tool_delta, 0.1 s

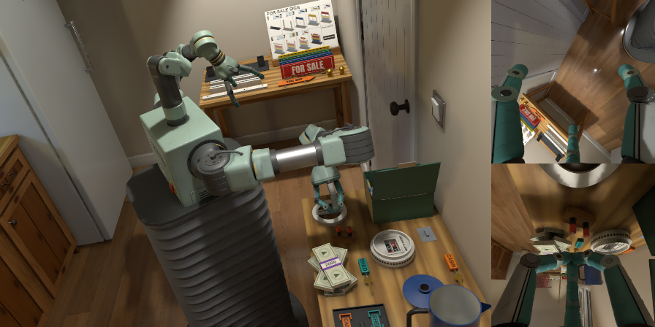R 78 1004 1077, 12 77 -63, 92 -32 -22, 1, tips 0 -11 141, 7 2 140, -7 2 140. L -171 776 1584, 42 90 12, -40 30 -86, 142, tips 0 82 147, 71 -41 147, -71 -41 147. Base. Camera 1940, -12 58 81, 98 21 0

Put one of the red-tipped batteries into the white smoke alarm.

R500501501500500500527t500489505i513508506m487509506 L500500500500500500500 B500500500
